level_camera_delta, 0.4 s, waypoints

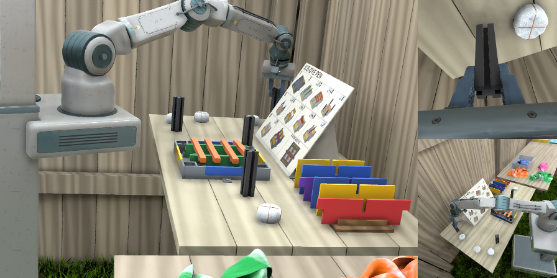R 279 415 2104, 6 93 37, -98 -1 17, 27. Base. Camera 544, 2 28 96, 100 -8 0

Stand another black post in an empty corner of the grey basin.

R396462415500443501490 B500500500
